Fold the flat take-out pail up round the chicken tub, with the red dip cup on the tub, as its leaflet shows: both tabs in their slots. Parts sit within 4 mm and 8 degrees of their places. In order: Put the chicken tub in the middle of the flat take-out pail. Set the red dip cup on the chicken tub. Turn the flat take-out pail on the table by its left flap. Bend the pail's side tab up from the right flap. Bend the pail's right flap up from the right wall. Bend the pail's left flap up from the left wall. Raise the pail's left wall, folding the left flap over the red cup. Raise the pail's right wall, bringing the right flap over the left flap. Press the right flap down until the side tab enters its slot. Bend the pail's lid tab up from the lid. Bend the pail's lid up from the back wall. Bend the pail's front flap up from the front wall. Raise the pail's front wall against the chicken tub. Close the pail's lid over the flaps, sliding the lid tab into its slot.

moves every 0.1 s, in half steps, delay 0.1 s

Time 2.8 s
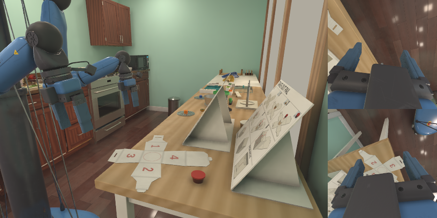C516 R445549375517599503418512556094e363520392 L462564496513599498441509580094e379529484

hold
R481502491494488500500 L507494489495488497500
R454508479485470500500 L518486471487468493500
R437510473480458502500 L524480461481458491500
R432510471477454501500 L524478457478456490500
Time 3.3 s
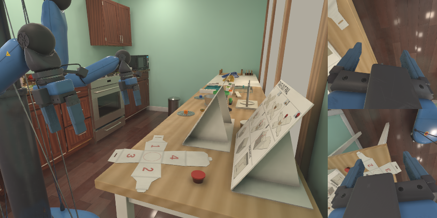C516 R438550372516599499411515542094e359522392 L465562492516598494429516569094e380530485

R432510471477454501500 L522476457477456493500
R434510470478456503500 L520476456475456495500
R437510471480456502500 L520476456475456495500
R437510471480456502500 L520474456474458498500
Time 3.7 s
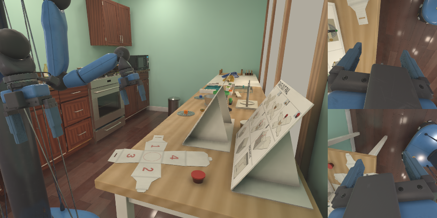C516 R423552365518598488402519505094e346527395 L470557482525595484412530536094e381530485

R435510472477456501500 L517474455471458501500
R435510472477456501500 L516474455471460501500
R437508471478456503500 L513472454470460503500
R437508471478456503500 L511470455468460504500
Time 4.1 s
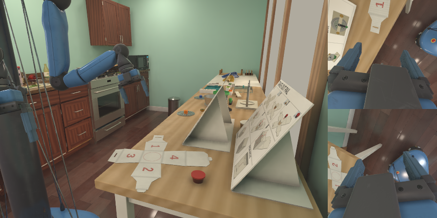C516 R409554359524595479407516468094e330530400 L474551472532591473406533500094e381530486

R437510471477456501500 L509470455468462506500
R437510473477456501500 L509470453469464508500
R437508473477454501500 L507468454468464510500
R437508473478456503500 L505468455466464513500
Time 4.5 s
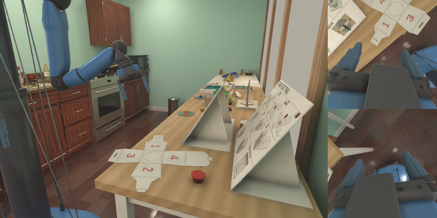C516 R395556352532591472423507436094e314530408 L476544461537585462410524465094e382530487

R454506481484468501500 L503468455464466513500
R481502493492486500500 L501468456465468515500
R497500499 L501476468474476512500
L502490487
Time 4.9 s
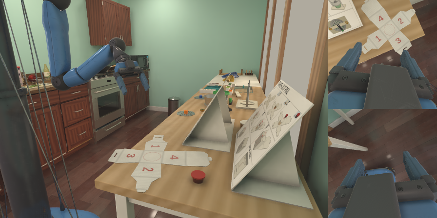C516 R387557349537588470437500422094e307528416 L476537451540578451421502439094e383530487

hold
hold
hold
hold
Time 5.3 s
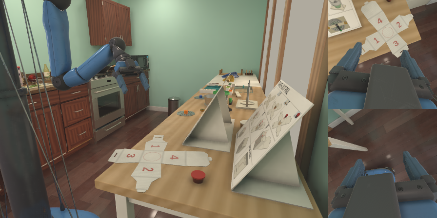C516 R387557349536588470437500422094e307528416 L477537451540577450422500437094e383530487

hold
R500500500 B499501499
B498504498
B498506498
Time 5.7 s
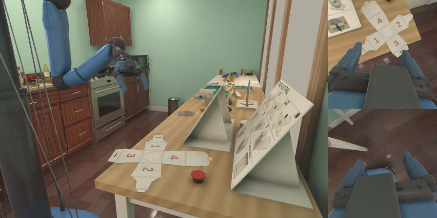C516 R387558349536588470437500423094e307528416 L476537451540577450422500438094e383530487

L501500502498500501500 B497508497
L501500502 B495511495
B494514494
B494515493
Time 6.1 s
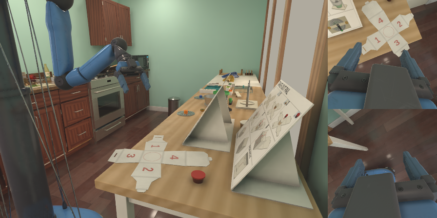C516 R387558353536588470436500423094e308528420 L478537453539577449421500439094e384530491

B493517492
B492520491
B491522490
B490524489
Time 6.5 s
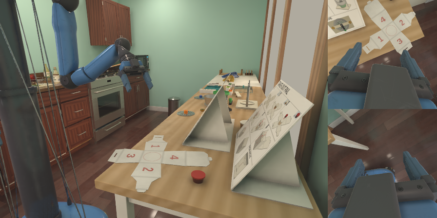C516 R387558360535588469434500425094e309528429 L480537458538577448420500441094e388530498

B489526488
B488528487
B487530486
B487532486
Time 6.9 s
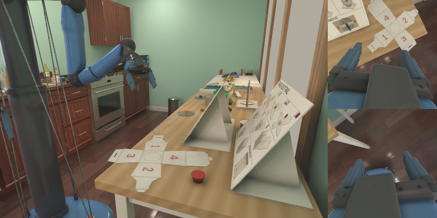C516 R387558371534588467431500428094e312528443 L484537465536577447417500444094e393530508

B487534485
B486535484
B485537483
B484539482
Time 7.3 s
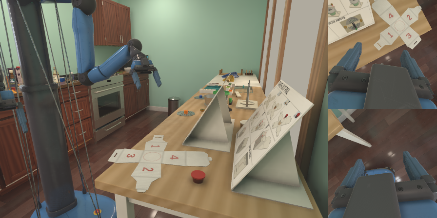C516 R388558385532588466428500431094e316528459 L489537474533577445415500448094e400530521

B483540482
B483541482
B483542481
B482544480
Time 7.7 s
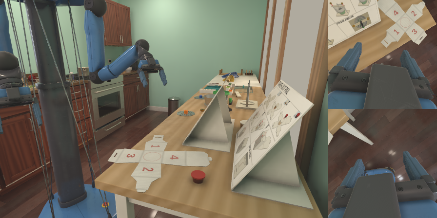C516 R389557401530588464424500435094e322528479 L496537485530577443412500453094e409530536

B482545480
B482546479
B481546479
B480547479
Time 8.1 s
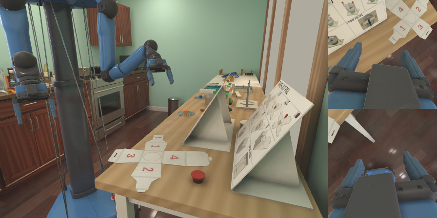C516 R392557419528588462420500440094e330528501 L504537496526577441409500459094e421530552

B481547478
B481548478
B480549478
B480549478
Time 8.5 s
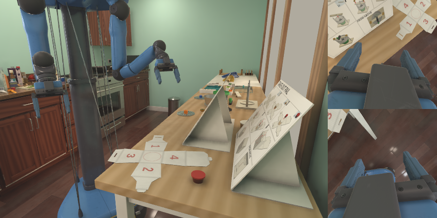C516 R397557438525588460416500446094e340528524 L513537507522577440406500465094e434530568

B481548478
B481548478
B480549478
B480549478
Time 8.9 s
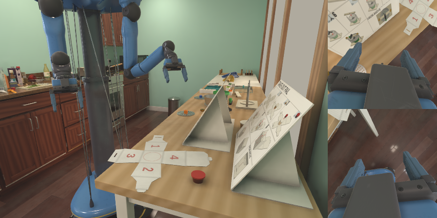C516 R403557457522588458412500452094e352528546 L524537517518577438404500472094e449530584

B480548478
B481547479
B481547479
B481547479
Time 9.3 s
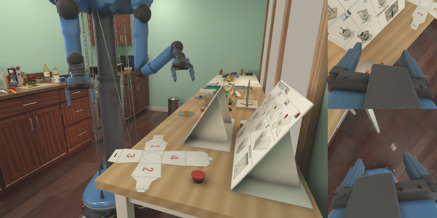C516 R410557475520588457409500458094e365528568 L534537527514577437402500478094e464530599

B481546479
B482544480
B483543480
B483542481
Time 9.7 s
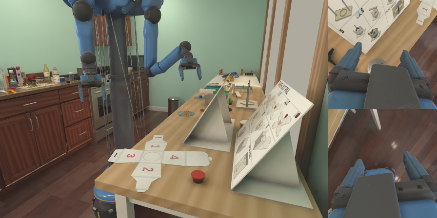C516 R417557491517588456407500464094e379528587 L545537535510577436401500484094e480530612

B483541481
B484540482
B484539483
B485537483
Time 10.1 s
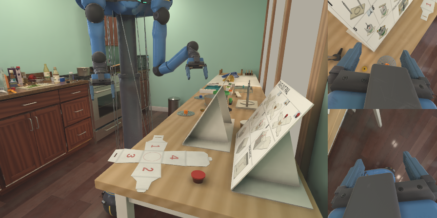C516 R425557506514588455405500469094e393528604 L555537542506577436400500490094e495530622

B485535484
B486533485
B487532486
B488530486
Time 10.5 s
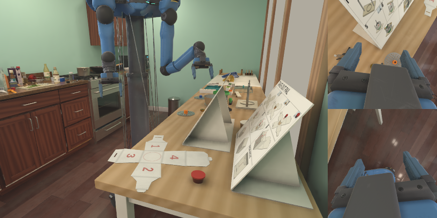C516 R432557518512588454403500474094e405528618 L564537548503577436400500495094e508530631

B489528487
B489526488
B490524489
B491521490
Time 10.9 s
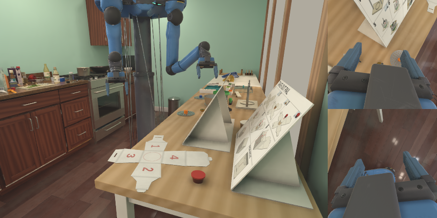C516 R439557527510588454402500478094e416528628 L572537551500577436400500499094e519530637

B492519491
B492518492
B493516493
B495513495
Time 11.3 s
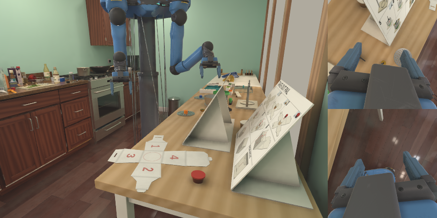C516 R443557533509588454402500481094e423528635 L577537554499577436400500502094e527530641

B496510496
B497508496
B497506497
hold
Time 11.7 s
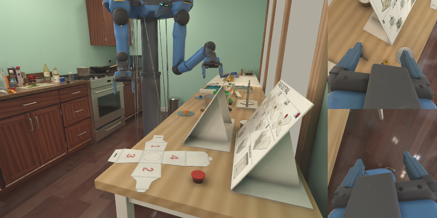C516 R446557536508588453402500482094e428528639 L580537555498577436400500503094e532530644

hold
hold
hold
hold
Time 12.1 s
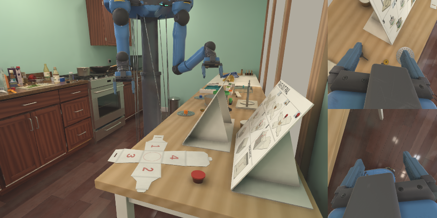C516 R446557536508588454402500482094e428528639 L579537556498577436400500503094e532530644

hold
L508500498
L538496482498508501500
L571494466496514501500
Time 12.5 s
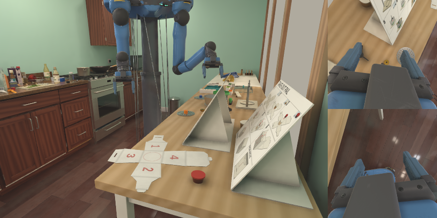C516 R446557536508588454402500482094e428528639 L581537555497576436400500504094e533530644

L585494457496516501500
L588494454496518501500
L587494456496518499500
L585492457496516499500
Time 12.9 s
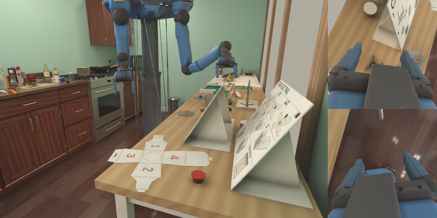C516 R446558536508588454402500482094e428528639 L600536545487574434402499518094e549529629

L580492452496516499500
L573492446496516499500
L560492431496516501500
L543492416496516501500
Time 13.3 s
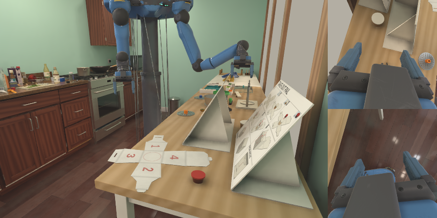C516 R446557537508588453402500482094e428528639 L617534534478572434405499531094e568523617

L517494407496514499500
L495494403496510499500
L477494405498508501500
L465494406498506501500
